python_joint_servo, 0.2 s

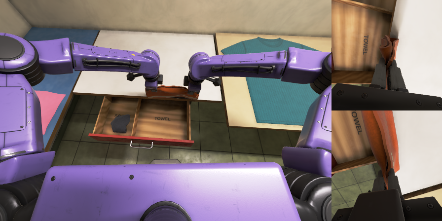R joints 105 38 61 109 -74 -76 8, 496 -133 901, 17 -1 -98, 98 -10 17, 10. L joints 106 21 59 98 -68 -71 -2, 513 50 900, 17 -2 -98, 98 -9 18, 11. Torso joints 767. Base. Camera 112 -2 1462, 44 -1 -90, -2 -100 0
right.servo_j([1.829, 0.661, 1.063, 1.895, -1.285, -1.334, 0.138])
right.gripper.move(0.010)
left.servo_j([1.851, 0.373, 1.035, 1.705, -1.187, -1.232, -0.032])
left.gripper.move(0.011)
torso.move(0.767)
base.move(0.000, 0.000, 0.000)

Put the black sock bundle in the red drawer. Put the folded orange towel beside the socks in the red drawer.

right.servo_j([1.830, 0.538, 1.070, 1.915, -1.286, -1.331, 0.273])
right.gripper.move(0.005)
left.servo_j([1.895, 0.534, 0.987, 1.878, -1.254, -1.217, -0.009])
left.gripper.move(0.005)
